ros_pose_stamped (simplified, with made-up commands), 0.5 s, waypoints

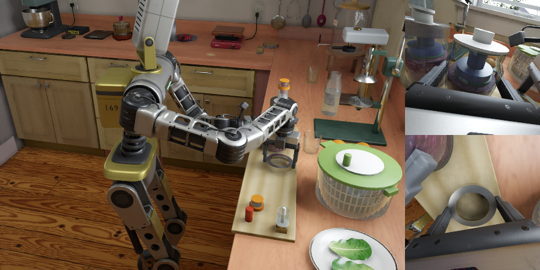R 511 -63 951, 0 0 -100, 95 -31 0, 93. L 504 76 1008, 99 14 -8, 14 -99 0, 100. Base. Camera 334 -1221 1703, -7 87 -49, 100 9 0
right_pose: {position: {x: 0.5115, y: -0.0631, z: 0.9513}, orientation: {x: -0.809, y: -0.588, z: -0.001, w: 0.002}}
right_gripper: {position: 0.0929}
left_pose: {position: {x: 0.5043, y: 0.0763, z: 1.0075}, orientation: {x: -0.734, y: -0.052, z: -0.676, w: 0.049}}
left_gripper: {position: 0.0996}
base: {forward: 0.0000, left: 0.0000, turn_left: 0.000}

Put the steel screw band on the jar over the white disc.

right_pose: {position: {x: 0.5120, y: -0.0541, z: 1.0477}, orientation: {x: -0.589, y: -0.808, z: 0.000, w: 0.000}}
right_gripper: {position: 0.0829}
left_pose: {position: {x: 0.5042, y: 0.0763, z: 1.0074}, orientation: {x: -0.735, y: -0.052, z: -0.674, w: 0.049}}
left_gripper: {position: 0.0896}
